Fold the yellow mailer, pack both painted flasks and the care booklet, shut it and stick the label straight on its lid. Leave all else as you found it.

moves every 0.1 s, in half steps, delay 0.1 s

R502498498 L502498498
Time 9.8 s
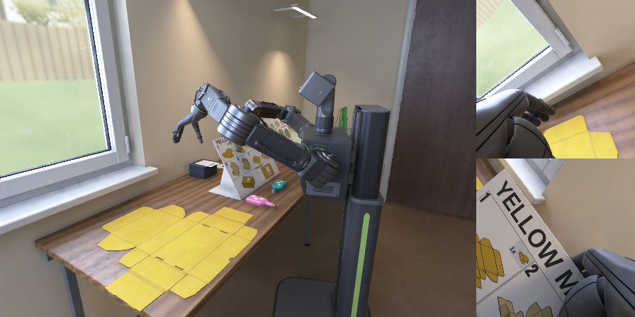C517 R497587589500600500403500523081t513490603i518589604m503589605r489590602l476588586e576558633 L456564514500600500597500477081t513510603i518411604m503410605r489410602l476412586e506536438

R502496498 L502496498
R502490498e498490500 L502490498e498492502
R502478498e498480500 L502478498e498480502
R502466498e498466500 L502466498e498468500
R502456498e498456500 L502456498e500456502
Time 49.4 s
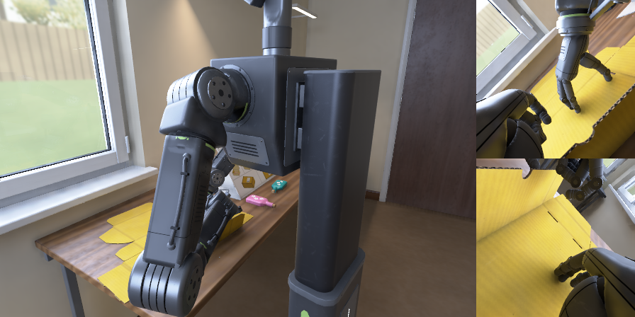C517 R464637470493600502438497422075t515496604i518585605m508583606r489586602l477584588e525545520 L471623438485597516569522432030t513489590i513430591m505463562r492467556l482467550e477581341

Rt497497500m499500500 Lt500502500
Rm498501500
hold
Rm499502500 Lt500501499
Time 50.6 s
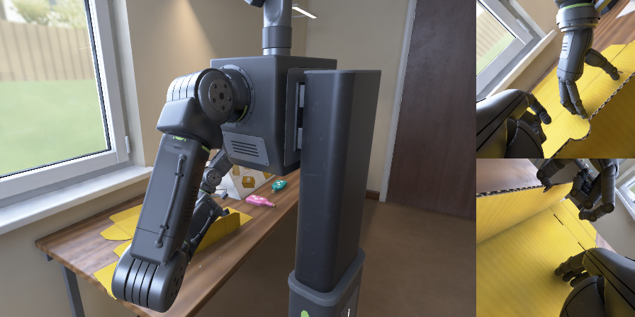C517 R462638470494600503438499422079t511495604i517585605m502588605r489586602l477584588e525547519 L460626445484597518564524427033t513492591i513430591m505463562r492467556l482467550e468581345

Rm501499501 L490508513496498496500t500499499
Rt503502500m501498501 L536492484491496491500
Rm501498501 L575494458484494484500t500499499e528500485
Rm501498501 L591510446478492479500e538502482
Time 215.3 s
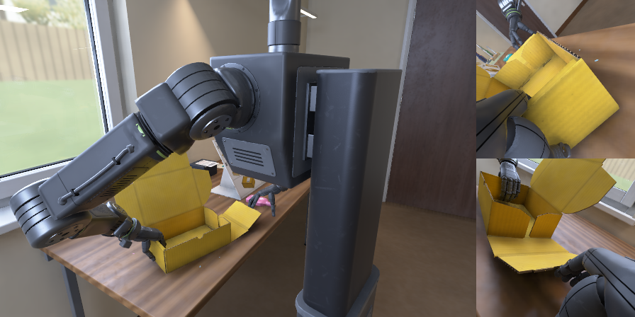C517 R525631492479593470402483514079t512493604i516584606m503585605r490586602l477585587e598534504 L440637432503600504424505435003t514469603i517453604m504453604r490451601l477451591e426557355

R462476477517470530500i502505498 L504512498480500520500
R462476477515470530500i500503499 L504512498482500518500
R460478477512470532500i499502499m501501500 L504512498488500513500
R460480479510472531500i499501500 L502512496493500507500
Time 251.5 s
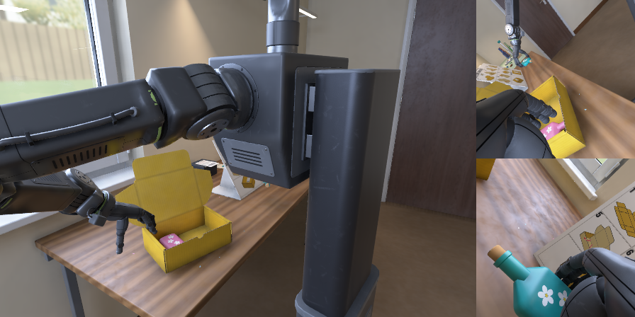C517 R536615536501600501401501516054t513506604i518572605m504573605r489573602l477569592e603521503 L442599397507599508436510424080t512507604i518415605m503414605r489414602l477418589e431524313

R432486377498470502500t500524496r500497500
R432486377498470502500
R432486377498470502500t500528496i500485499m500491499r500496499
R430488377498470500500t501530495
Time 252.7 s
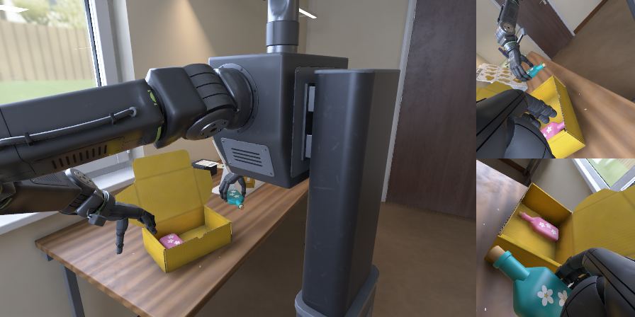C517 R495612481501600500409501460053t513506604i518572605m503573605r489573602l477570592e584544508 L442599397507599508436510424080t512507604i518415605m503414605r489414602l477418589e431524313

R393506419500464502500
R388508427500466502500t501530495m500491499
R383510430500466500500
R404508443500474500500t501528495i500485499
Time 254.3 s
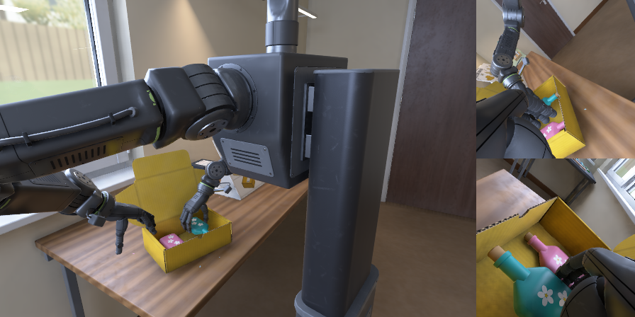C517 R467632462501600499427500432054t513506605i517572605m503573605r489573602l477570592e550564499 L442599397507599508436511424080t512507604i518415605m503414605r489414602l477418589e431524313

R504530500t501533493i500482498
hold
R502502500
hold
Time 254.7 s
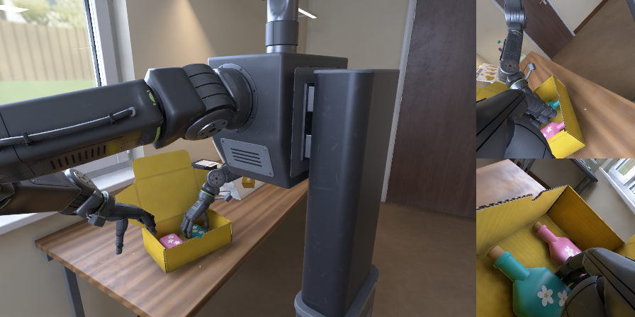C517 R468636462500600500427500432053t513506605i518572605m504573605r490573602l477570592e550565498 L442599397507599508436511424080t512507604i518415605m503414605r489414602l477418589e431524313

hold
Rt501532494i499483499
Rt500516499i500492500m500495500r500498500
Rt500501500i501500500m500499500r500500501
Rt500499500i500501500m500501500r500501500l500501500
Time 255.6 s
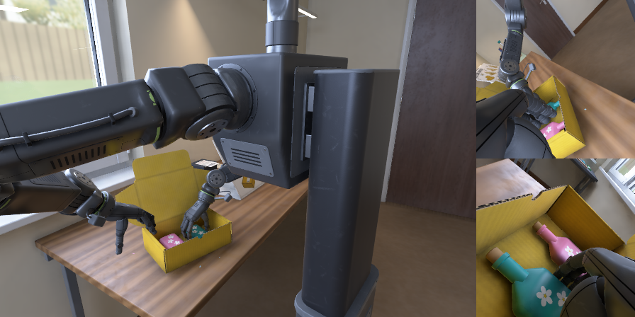C517 R468636462500600500426500432060t513503605i518576606m504576605r490576602l477573592e550566498 L442599397507599508436511424080t512507604i518415605m503414605r489414602l477418589e431524313

Rm500507500l500509497
Rt500496500i500503500m500504500r500504500
hold
hold
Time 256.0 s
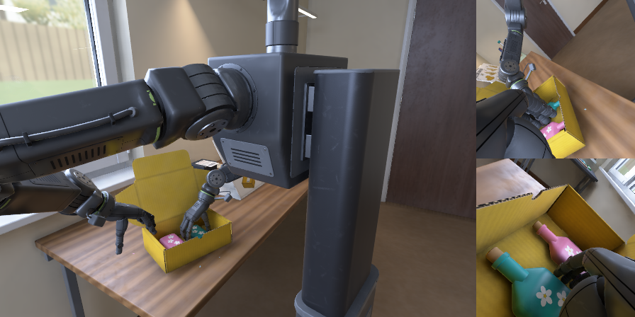C517 R468636462500600500426500432072t513497605i518581606m503582605r489582602l477582589e550566498 L442599397507599508436511424080t512507604i518415605m503414605r489414602l477418589e431524313

hold
Rl500501500
hold
R502486500
R502466500
R502436500
R502410500e506464531
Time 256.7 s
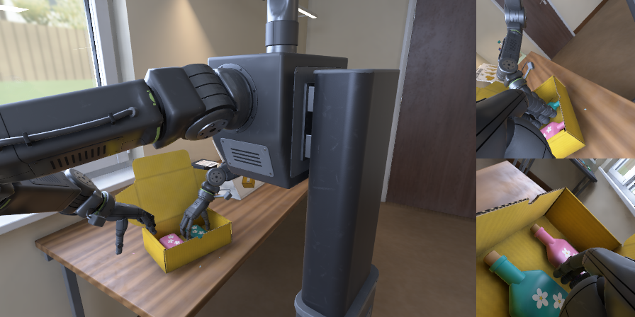C517 R467633462500600500427500432072t513497605i518581606m503582605r489582602l477581589e550565498 L442599397507599508436511424080t512507604i518415605m503414605r489414602l477418589e431524313

R512398501500502500500
R532400506500506500500
R559414511500512500500
R590432519500520500500
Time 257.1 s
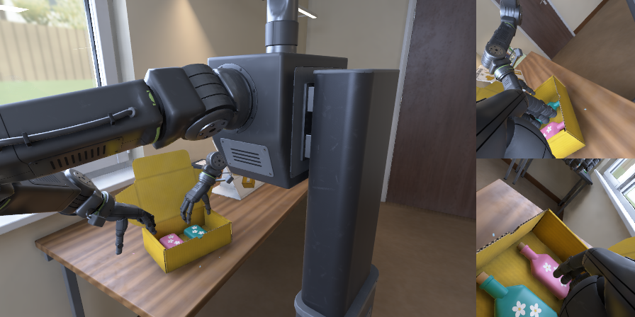C517 R470617463500600500425500434072t513497605i518581606m503582605r489582602l477581589e553559504 L442599397507599508436511424080t512507604i518415605m503414605r489414602l477418589e431524313

R614448525498526500500
R626458529498528500500
R631470533498528500500
R631482537498526502500
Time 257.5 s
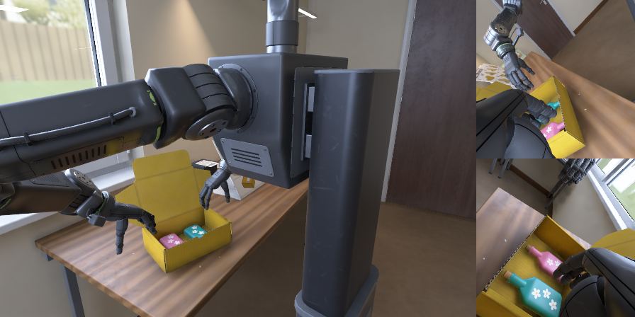C517 R490607468499600500415499447072t513497605i518581606m503582605r489582602l477581589e577548508 L442599397507599508436511424080t512507604i518415605m503414605r489414602l477418589e431524313

R632492542498526502500
R632496544498526504500
R632498544498526504500
R632498544498526504500
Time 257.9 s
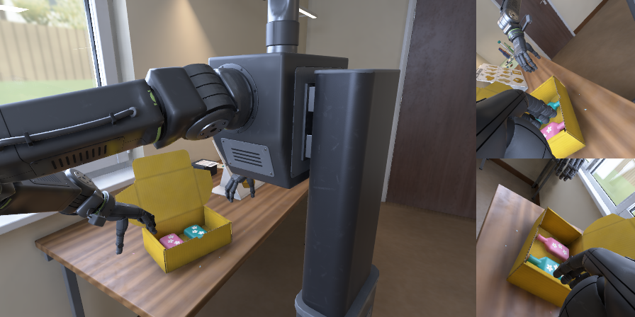C517 R512606475496600499408497461072t513497605i518581606m503582605r489582602l477581589e598531505 L442599397507599508436511424080t512507604i518415605m503414605r489414602l477418589e431524313

R632498544498526502500
R630498543498526502500
R630498543498526504500
R630496543500526504500
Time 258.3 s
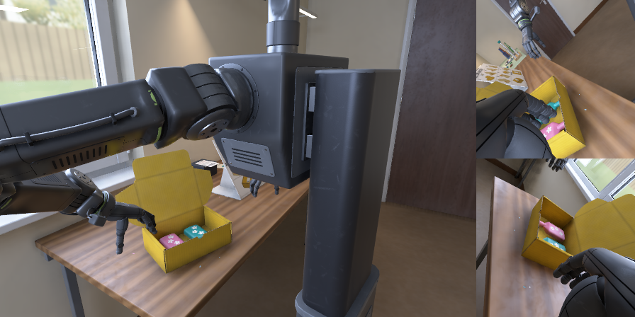C517 R533606483494600499403494475072t513497605i518581606m503582605r489582602l477581589e608510499 L442599397507599508436511424080t512507604i518415605m503414605r489414602l477418589e431524313

R632496542500526504500
R632498542498526504500
R609498533498522502500
R568498520
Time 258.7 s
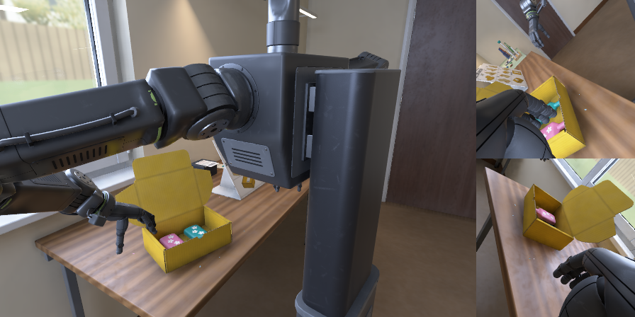C517 R554605490491600499401491490072t513497605i518581606m503582605r489582602l477581589e615498491 L442599397507599508436511424080t512507604i518415605m503414605r489414602l477418589e431524313

R529500509
hold
R502500500
hold
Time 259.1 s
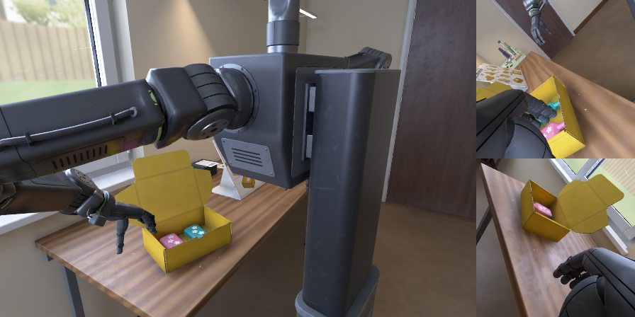C517 R558606491492600499401491492072t513497605i518581606m503582605r489582602l477581589e615497491 L442599397507599508436511424080t512507604i518415605m503414605r489414602l477418589e431524313

hold
B500497501
B501493503
B501488505
B501483507
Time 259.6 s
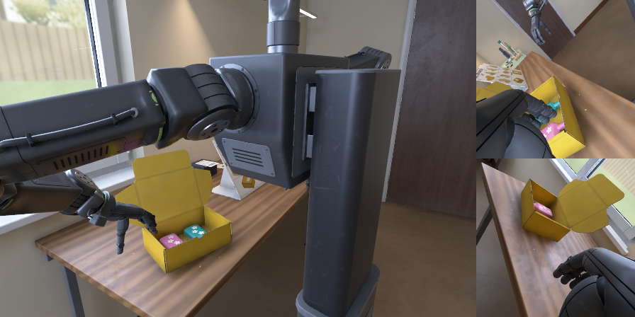C517 R558605492492600499401492492072t513497605i518581606m503582605r489582602l477581589e615497492 L443599397507599508436511424080t512507604i518415605m503414605r489414602l477418589e432524313

B502477509
B502472511
B503468513
B503463515
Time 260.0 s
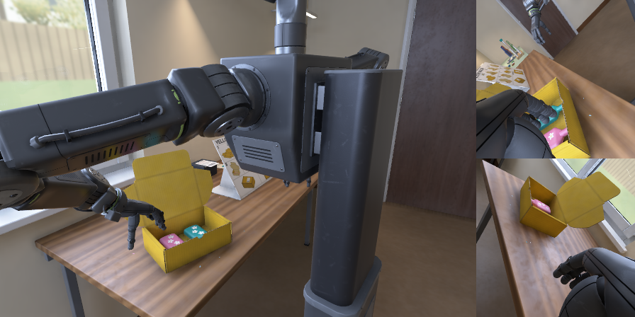C517 R562605501492600499401492489072t513497605i518581606m503582605r489582602l477581589e619497505 L449599403507599508438511422080t512507604i518415605m503414605r489414602l477418589e442524320

B504459516
B504455518
B504451520
B504446522
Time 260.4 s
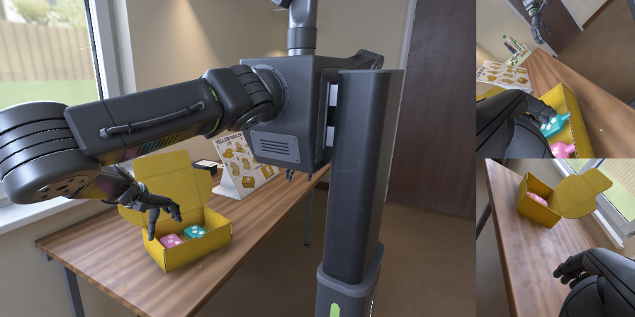C517 R566605517492600499402492484072t513497605i518581606m503582605r489582602l477581589e624497525 L459599414506599509442511419080t512507604i518415605m503414605r489414602l477418589e457524331

B505443522
B506441523
B506438525
B506435526
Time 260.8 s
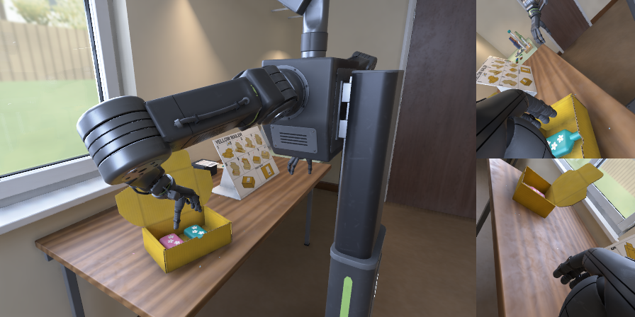C517 R572605539492600498403492477072t513497605i518581606m503582605r489582602l477581589e628497551 L471599429506599509448511415080t512507604i518415605m503414605r489414602l477418589e475524346

B506433527
B507432528
B507431528
B507429528
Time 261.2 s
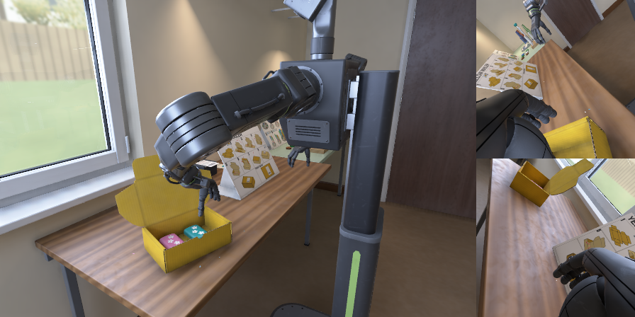C517 R576605565492600497405492469072t513497605i518581606m503582605r489582602l477581589e631497582 L485599447505599509455511411080t512507604i518415605m503414605r489414602l477418589e496524365

B507429528
B507429529
B507429529
B507429528
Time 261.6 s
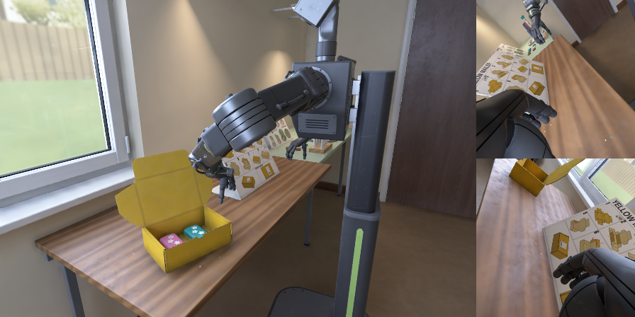C517 R578605590492600497408492462072t513497605i518581606m503582605r489582602l477581589e632497606 L496599465504599510462510408080t512507604i518415605m503414605r489414602l477418589e510524381

B507430528
B506432527
B506434527
B506435526
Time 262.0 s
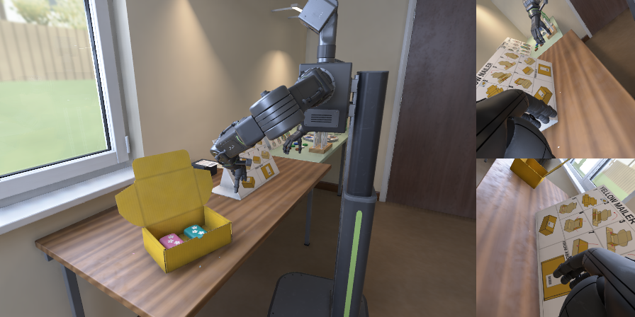C517 R578606620493600496412492454072t513497605i518581606m503582605r489582602l477581589e630497646 L508599489503599510470510405080t512507604i518415605m503414605r489414602l477418589e532524409

B506438525
B506441524
B505444522
B505447521
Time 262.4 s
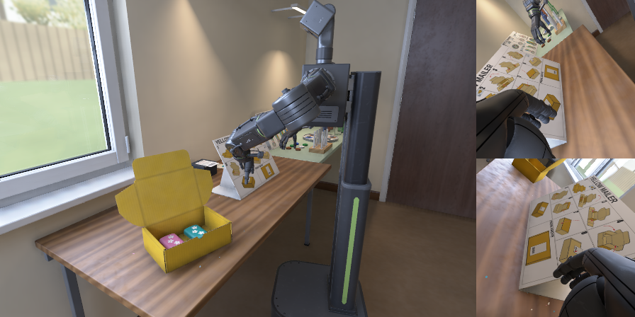C517 R576606644493600495415492448072t513497605i518581606m503582605r489582602l477581589e626497673 L515599508503599510477510403080t512507604i518415605m503414605r489414602l477418589e545524430

B504451520
B504454518
B503459516
B503463515
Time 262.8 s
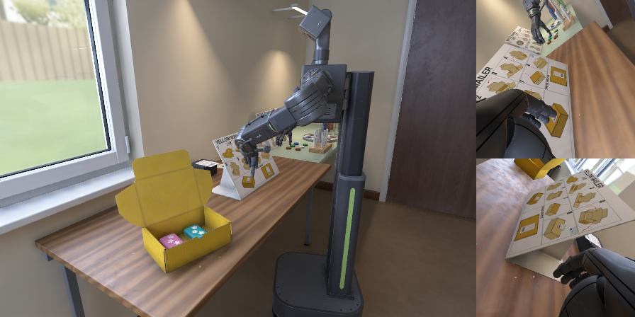C517 R573606663493600495418492443072t513497605i518581606m503582605r489582602l477581589e621497694 L520599523502599510483510402080t512507604i518415605m503414605r489414602l477418589e554524447

B503468513
B503473511
B502478509
B501482507
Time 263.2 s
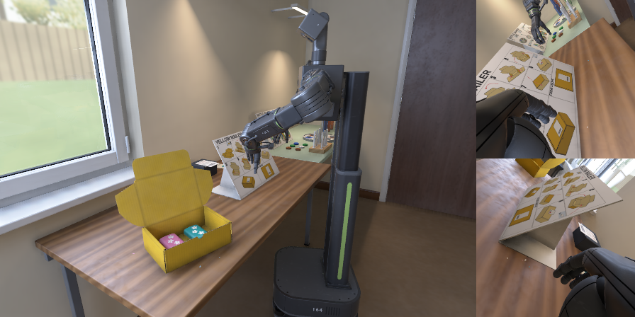C517 R570606675493600495420492440072t513497605i518581606m503582605r489582602l477581589e618497706 L523599533502599510487510401080t512507604i518415605m503414605r489414602l477418589e559524457

B501488505
B500493503
hold
hold
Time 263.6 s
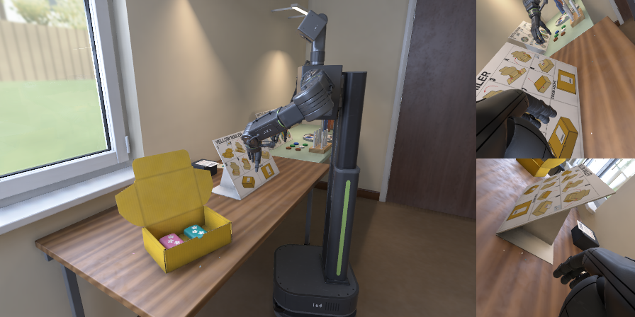C517 R570606679494600494421492439072t513497605i518581606m503582605r489582602l477581589e617497709 L524599537502599510488510401080t512507604i518415605m503414605r489414602l477418589e561524460

hold
hold
hold
hold
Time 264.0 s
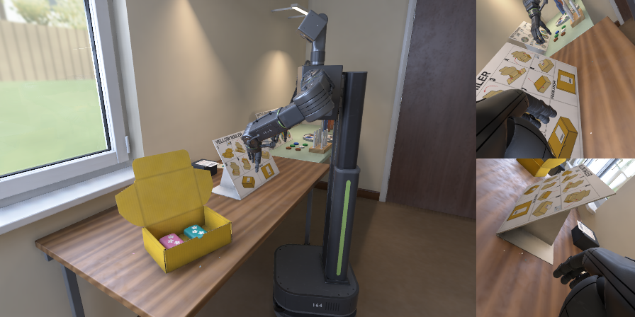C517 R570605679494600495421492439072t513497605i518581606m503582605r489582602l477581589e617497710 L524599536502599510488511401080t512507604i518415605m503414605r489414602l477418589e561524460

Ri499501500m500497500r500499500
Rt500498500i498503500m500484495r500490500l500498501
Rt500495499i496506499m500464481r500468490l502477502
Rt500494499i496506498m501462466r502454466l505455488
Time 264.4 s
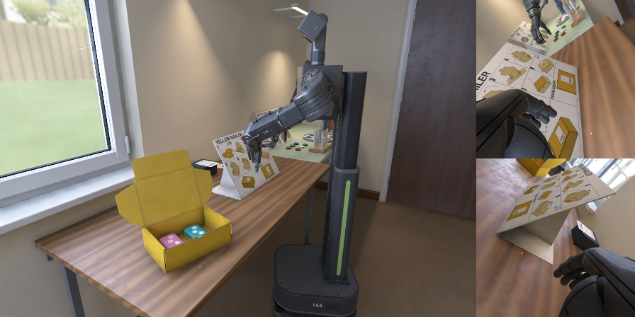C517 R570605679494600495421492439069t513495605i517584606m503571603r489576602l477579590e617497710 L524599537502599510488510401080t512507604i518415605m503414605r489414602l477418589e561524460

Rt500495499m502474467r502465456l505456466
Rr502485465l504477460
hold
Rm500499494l500501492
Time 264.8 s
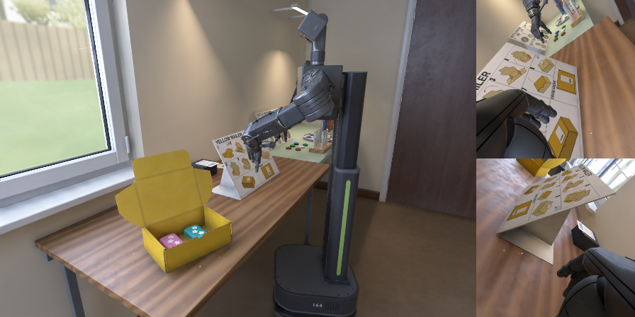C517 R570605679494600495421492439059t513490603i513586605m505538568r491534560l483531561e617497710 L524599537502599510488510401080t512507604i518415605m503414605r489414602l477418589e561524460

Rr500500499l500500498
Rl500500499e512506497
Rl500501498e525510495
Re531512494
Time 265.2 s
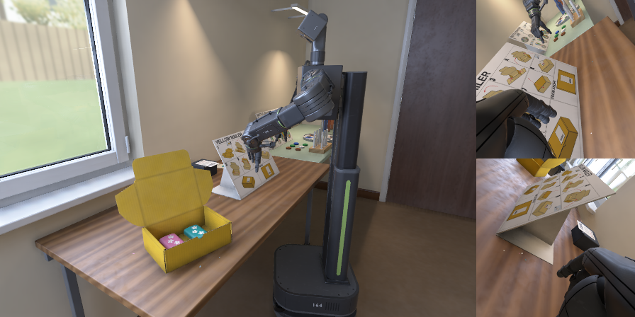C517 R570605679494600495421492439059t513490603i513586605m505537563r492533556l482532552e618497710 L524599537502599510488510401080t512507604i518415605m503414605r489414602l477418589e561524460

Re535514492
Re533514492
Re531516492
R484496498500498500500t500501500i500502499e512516497
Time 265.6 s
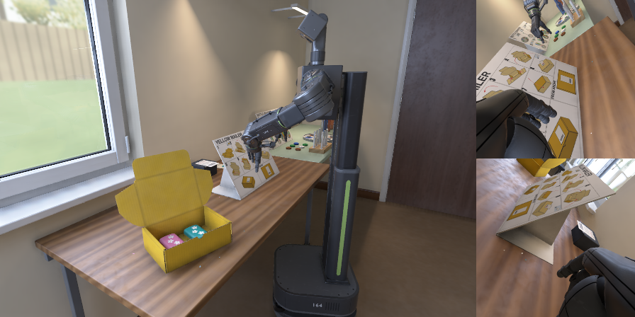C517 R570605679493600495421492439059t513490603i513586605m505537562r492533556l482533550e624500708 L524599537502599510488511401080t512507604i518415605m503414605r489414602l477418589e561524460

R444490499502494498500e462506514
R403484499505488495500e414500526
R378482496505486495500
R370482493505486495500
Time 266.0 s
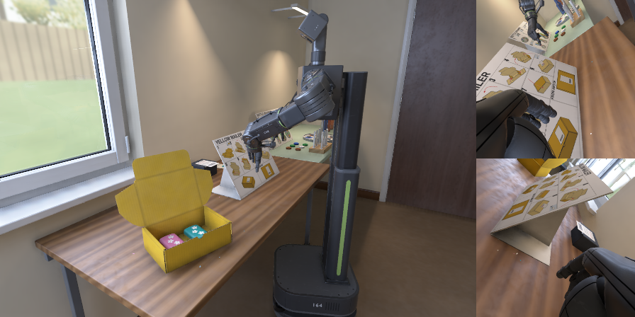C517 R560604679496600496424494435057t513491603i513584605m505537562r492533556l482533550e614500711 L524599536501599510488510401080t512507604i518415605m503414605r489414602l477418589e561524460

R368482489504486496500e393514516
R369480487504486496500e414532512
R371484483502484498500e456580513
R377490488502484498500e510672503
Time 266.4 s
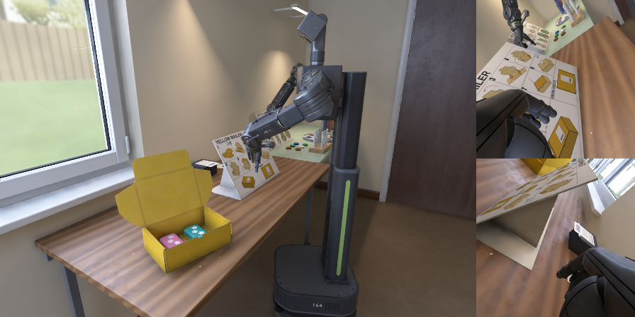C517 R538601677499600498430498428057t513491603i513584605m505537562r492533556l482533550e599505714 L524599537502599510488510401080t512507604i518415605m503414605r489414602l477418589e561524460

R379506498504488500500e524738481
R381520504506488501500
R378530494506486501500
R374532479504480500500
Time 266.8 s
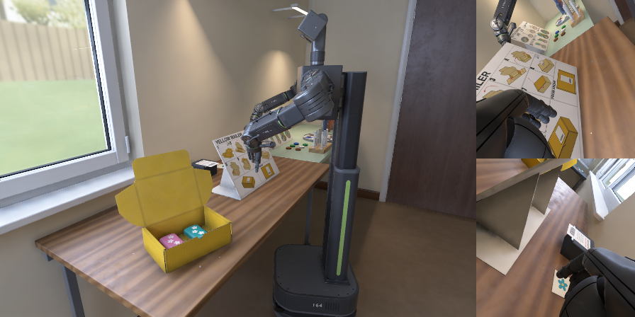C517 R518603677500600499437499423057t513491603i513584605m505537562r492533556l482533550e599542709 L524599537501599510488510401080t512507604i518415605m503414605r489414602l477418589e561524460

R372530473502478502500
R376530474502478502500
R391532467502480502500
R408538459502484502500
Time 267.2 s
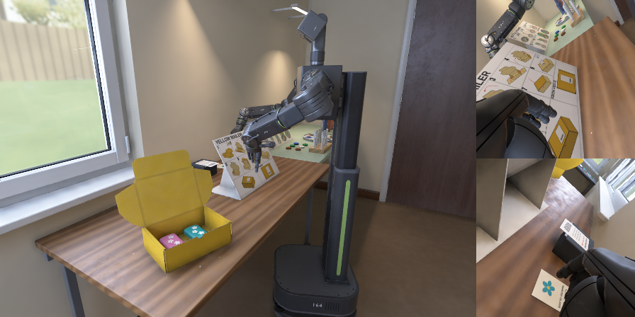C517 R497609674501600499446500416057t513491603i513585605m505537562r492533556l482533550e578558698 L524599536502599510488510401080t512507604i518415605m503414605r489414602l477418589e561524460

R423544453504486502500
R431548450504488504500
R434550448502490504500
R435550450502490504500
